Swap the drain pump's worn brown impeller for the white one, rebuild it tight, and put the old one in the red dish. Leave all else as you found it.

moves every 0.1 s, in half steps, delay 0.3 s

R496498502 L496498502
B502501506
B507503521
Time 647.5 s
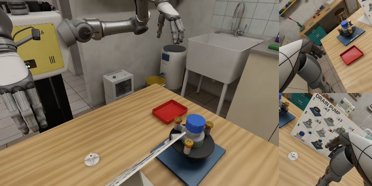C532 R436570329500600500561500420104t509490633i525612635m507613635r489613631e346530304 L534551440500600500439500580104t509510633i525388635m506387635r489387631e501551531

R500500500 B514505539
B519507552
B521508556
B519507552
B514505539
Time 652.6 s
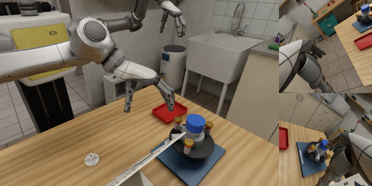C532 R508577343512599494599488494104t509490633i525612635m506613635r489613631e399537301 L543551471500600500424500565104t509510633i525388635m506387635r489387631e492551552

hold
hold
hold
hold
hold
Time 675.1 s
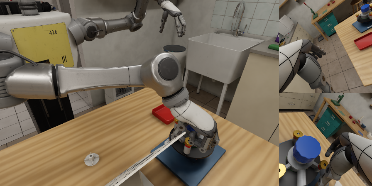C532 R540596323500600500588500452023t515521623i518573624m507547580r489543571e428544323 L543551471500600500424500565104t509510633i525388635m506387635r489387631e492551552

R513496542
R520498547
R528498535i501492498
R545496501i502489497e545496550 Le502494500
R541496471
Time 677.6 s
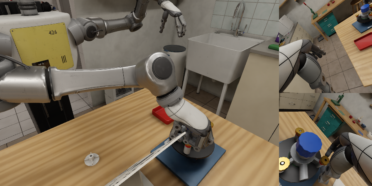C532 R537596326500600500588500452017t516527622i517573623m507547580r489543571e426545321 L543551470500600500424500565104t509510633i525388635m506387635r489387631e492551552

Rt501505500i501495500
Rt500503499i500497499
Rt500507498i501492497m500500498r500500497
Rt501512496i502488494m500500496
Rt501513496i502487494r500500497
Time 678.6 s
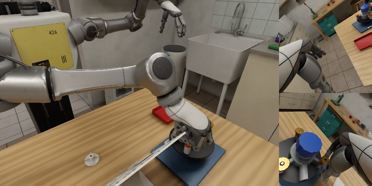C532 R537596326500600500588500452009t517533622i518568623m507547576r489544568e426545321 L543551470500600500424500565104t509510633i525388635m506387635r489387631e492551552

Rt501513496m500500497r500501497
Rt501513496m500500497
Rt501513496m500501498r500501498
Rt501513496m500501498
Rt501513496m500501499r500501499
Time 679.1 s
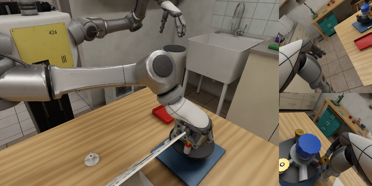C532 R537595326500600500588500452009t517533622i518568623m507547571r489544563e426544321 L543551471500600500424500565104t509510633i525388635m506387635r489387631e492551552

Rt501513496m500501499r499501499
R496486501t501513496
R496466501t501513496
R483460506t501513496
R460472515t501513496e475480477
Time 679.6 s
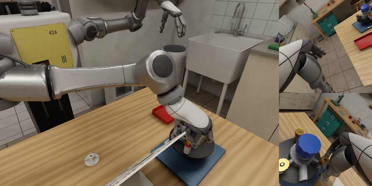C532 R537595326500600500588500452009t517533622i518568623m507548568r489546560e426544321 L543551471500600500424500565104t509510633i525388635m506387635r489387631e492551552

R436498524t501513496
R413526531t500513496
R401546544t500513496
R402556556t500513496e453530463
R413558570t500513496e469530478
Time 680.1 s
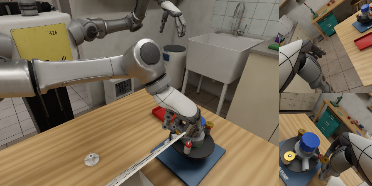C532 R528590330501600499588499452010t517533622i518568623m507549568r488546560e420540316 L543551471500600500424500565104t509510633i525388635m506387635r489387631e492551552

R423556582t500513496e488534492
R433560588t500513496e503540503
R441566588t500513496
R454572571t500513496
R473570538t500512496
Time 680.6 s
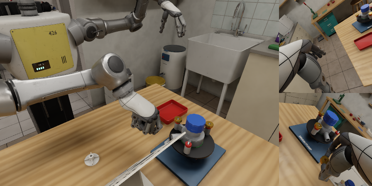C532 R506604347501600499588498452010t517533622i518568623m507549568r488546560e409548307 L543551471500600500424500565104t509510633i525388635m506387635r489387631e492551552

R490558512t500512496
R497544503t500513497
R498526500t500506498i501493497
Rt500499500i500499500
Ri500501500
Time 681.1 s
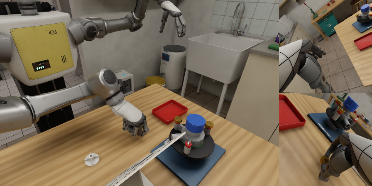C532 R498621358500600500588500452010t517533621i518568623m507549568r488546560e410561309 L543551470500600500424500565104t509510633i525388635m506387635r489387631e492551552

hold
Rt500501500i500502500
Rt500500499
Rt499496500i499506501m500500501r500500501
Rt499493500i499509501m500499506r500498505
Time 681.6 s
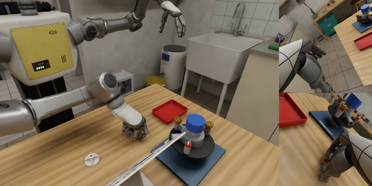C532 R498623359500600500588500452013t516530622i518569623m507549568r488546560e410563309 L543551471500600500424500565104t509510633i525388635m506387635r489387631e492551552

Ri498510501m500498508r501497507
Rt500498500i499508500m500498508r501497507
Rm500500506r501499506
Ri499504501m500501504r500500504
Rt500501500i499502501
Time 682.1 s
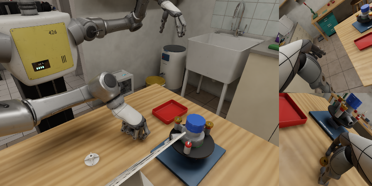C532 R498623359500600500588500452022t515524622i517577623m507547574r489544566e410563309 L543551471500600500424500565104t509510633i525388635m506387635r489387631e492551552

Rt500506499i500494499m499500500r500501500
Rt501511498i502489497m500500496r500500497
Rt501513497i502486496
Rt499495501i499503502m500500502r500500502
R496498501t499491502
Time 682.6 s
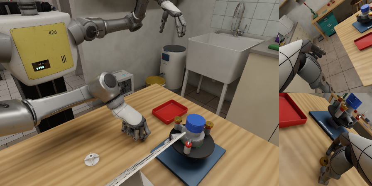C532 R498623358500600500588500452018t516528621i517577622m507547579r489544570e410563309 L543551471500600500424500565104t509510633i525388635m506387635r489387631e492551552

Rt498489502i499508503
R498492498t499496501
R498472498e506476499
R503450493t500502500e505458495
R511440477i500499500e501460494
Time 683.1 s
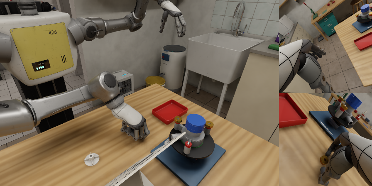C532 R498623359500600500588500452022t515524622i517576623m507547580r489544571e410563309 L543551471500600500424500565104t509510633i525388635m506387635r489387631e492551552

R525440456t500503499i500497499e496462493
R539440432t501505500i501494500e496456493
R552436419t500501499i500498499e503452497
R562432417t500505499i500495498m500500499r500500499
R572428425t500501500i500498500m500500501r500499500
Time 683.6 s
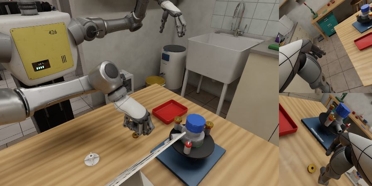C532 R502611352500600500588500452020t516526622i517577624m507547580r489544572e410555308 L543551471500600500424500565104t509510633i525388635m506387635r489387631e492551552

R580430436t500504499i501496499m500500499r500500499
R589432446t500508499i501492498m500500497r500500497
R597440455t500499500i500500501m500500501r500501500e570468559
R589458465t499497501m500500502r500500501
R557500480
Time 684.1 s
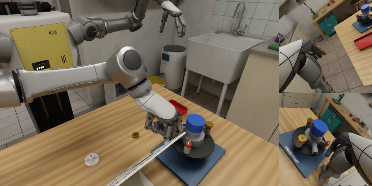C532 R521594333499600500588501452013t516530621i518571623m507547579r489543571e414543310 L543551471500600500424500565104t509510633i525388635m506387635r489387631e492551552

R523530491i500501500
R503528495
hold
hold
hold
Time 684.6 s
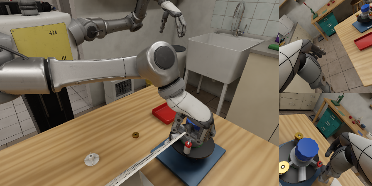C532 R537591326499600500588501452015t516529622i518572624m507547580r489543571e426541321 L543551471500600500424500565104t509510633i525388635m506387635r489387631e492551552

hold
hold
R494514499i500499500
R494528499t500503499i500496499m500500499r500500499
R496532499t500501500i500499500m500500499r500500501
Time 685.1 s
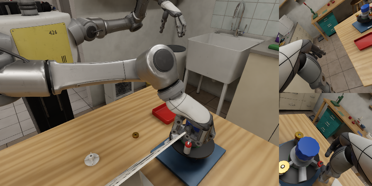C532 R538592326500600500588500452015t516529622i518572624m507547580r489543571e426542321 L543551471500600500424500565104t509510633i525388635m506387635r489387631e492551552

R496528499m499500500
R496516501m500500501r500500501
hold
hold
Rt500501500i500498500
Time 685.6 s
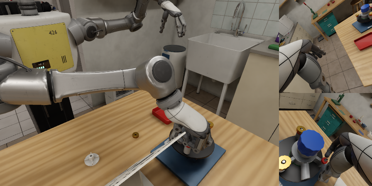C532 R537599326500600500588500452013t516530622i518571624m506547580r489543572e426546321 L543551470500600500424500565104t509510633i525388635m506387635r489387631e492551552

Rt501505500i500495500
hold
Rt501505500i501495500
Rt501505500i501495500
Rt501505500i500500499
Rt500501499i500497498r500500499
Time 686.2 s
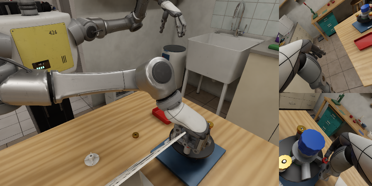C532 R537599326500600500588500452007t517534622i518567624m507547580r489543572e426546321 L543551470500600500424500565104t509510633i525388635m506387635r489387631e492551552

Rt500504498i501494497m500500498r500500498
Rt500506497i501490496m500500496r500500497
Rt500507498r500500497
Rt500507498i501492497m500500497r500500497
Rt500507498m500500497r500500497
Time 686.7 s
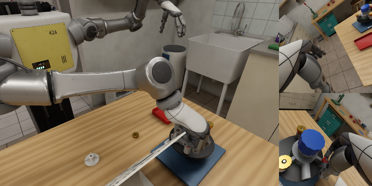C532 R537599326500600500588500452004t517536622i519566623m507547579r489544570e426546321 L543551471500600500424500565104t509510633i525388635m506387635r489387631e492551552

Rt500506498m500500497r500500497
Rt500506498m500500497r500500497
Rt500506498m500500497r500501497
R496496499
R496486499t500506498m500500497r500501497
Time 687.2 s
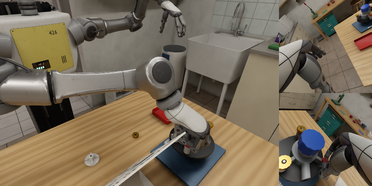C532 R537599326500600500588500452003t517537622i518565623m507547574r489544565e426546321 L543551471500600500424500565104t509510633i525388635m506387635r489387631e492551552

R496474501
R496464501t500506498m500501497r500501498e505476505 Le502500500
R496458501
R494448501
R487442507t500507498m500501499r500501499
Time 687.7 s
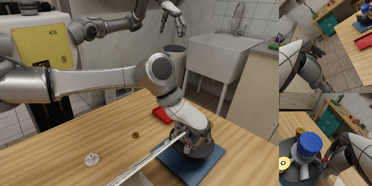C532 R537595326500600500588500452004t517537621i518565624m507547570r489545561e426545321 L543551470500600500424500565104t509510633i525388635m506387635r489387631e492551552

R463466516t500507498
R437498530t500507498
R416532538t500507498e454512457
R405550545t500507498
R402562548t500507498
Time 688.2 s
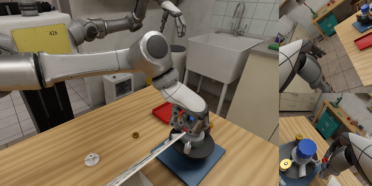C532 R532585329501600500588499452004t517536621i518565623m507549568r489546560e423538318 L543551471500600500424500565104t509510633i525388635m506387635r489387631e492551552

R402566548t500507498
R402564548t500507498e459534472
R402564548t500507498
R405568545t500507498
R417574540t500507498
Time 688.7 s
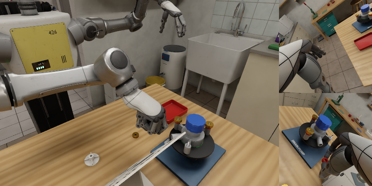C532 R508599340501600499588498452005t517536622i518565623m507549567r489546560e409545307 L543551471500600500424500565104t509510633i525388635m506387635r489387631e492551552

R446574526t500507498
R474568512t500507498e495542503
R491552504t500507498
R496536501t500505499i501495498
R498520500t500502499i500498499
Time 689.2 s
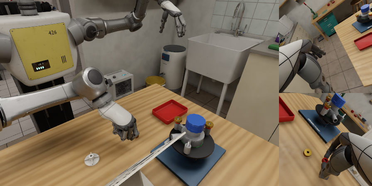C532 R490617349501600500588499452005t517536622i518565623m507549567r489546560e400557302 L543551470500600500424500565104t509510633i525388635m506387635r489387631e492551552

Rt500499500i500501500
hold
Ri500502501
Rt500499500
Rt499497500i499505501
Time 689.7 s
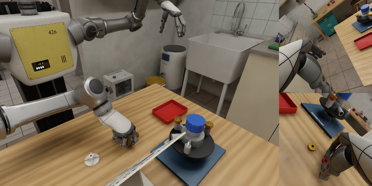C532 R489623350500600500588499452006t517535622i519565623m507549567r489546560e399562303 L543551471500600500424500565104t509510633i525388635m506387635r489387631e492551552

Rt499493500i499510501m500499504r500499503
Rt499492500i498511501m500498507r500499506
Rt499493500i498510501m500498508r500499506
Rt499495500i498508501m500499508r500499506
Rr500499505
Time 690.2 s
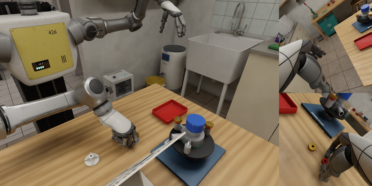C532 R489623350500600500588500452013t516530622i518570622m507548570r489546561e400562303 L543551471500600500424500565104t509510633i525388635m506387635r489387631e492551552

Rt500499501i500502501m500501504r500499505
Rt500504500i500497500m500501501r500499502
Rt501507499i501493499m500500497r500500497
Rt500509498i501492498r500500497
Rt500507499i501493499m500500497r500500497 Li499500500m500507500r500502500
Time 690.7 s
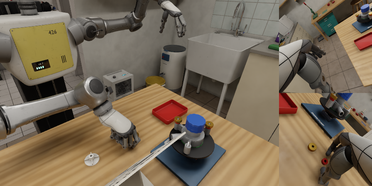C532 R489623350501600500588499452021t515525622i517576623m507547580r489544571e400562303 L543551471500600500424500565104t509510633i525388635m506387635r489387631e492551552

Rt500505500i501495500m500500497r500500497 Li496500500m499528494r499521500
R496498501t499503500m500500497 Li493500500m499554474r499555485
Rt499502500m500500497r500500497 Li493500500m500555451r500563458
Rt500505499i500496499m500500497r500501497 Lm501533458r501544444
Rt500505499i500495499m500500497 Lm501510476r502515458
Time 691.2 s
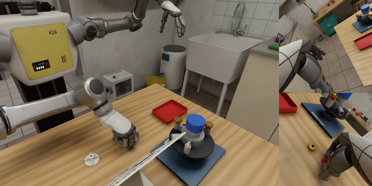C532 R489624350500600500588500452006t517534621i519567621m507547575r489544566e400562303 L543551471500600500424500565096t509510633i522387635m506408632r488401632e492551552

Rt500505499m500500497r500501497 Lm501502492r501502481
Rt500505499m500500497 Lm500501494r501500494
Rt500505499i501495499m500501498r500501498 Lr500500498
Rt500499501i500501501m500501498
Rt499498501i499502501m500500502r500500502 Le505506495
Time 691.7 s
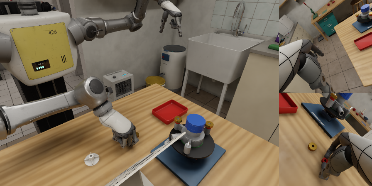C532 R489624350500600500588500452004t517536621i519565622m507547570r489545562e399562303 L543551471500600500424500565074t509510633i517388634m507453584r489457573e492551552

Rm500499506r500499505 Le514520487
Rm500499507r500498506 Le519530482
R498494498m500500503r500499503 L498502492t501496501i500507502e519524482
R498474500i500500501m500500498r500501498 L501506467500504500500t501493501i499510502e517496484
R496450499500498500500i500499500m500502496r500501496 L503516438500508500500t502490501i500513501e519474484
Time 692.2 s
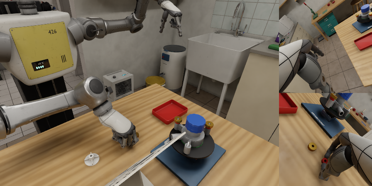C532 R489624350500600500588500452006t517534622i518567622m507547572r489545564e399561303 L543551471500600500424500565074t509510633i517388634m506453580r489457572e493553551

R489438488500496500500t500497500i500503500m500500499r500499500 L505524411500510500500t502490500i500511500e529456473
R478436474500494500500t499493500i499507500m500499505r500499505 L509532390500512500500t501491500i500509498e537448461
R461438451500490500500t499490500i499510500m500500506r500499506 L511532379498514498500t502491497i500509494e544448448
R443444433500488500500m500500506r500500505 L511534379498514498500t502490494i500509491e557486431
R431446419500486500500 L509534381496514499500t502490491i500509490e569534412
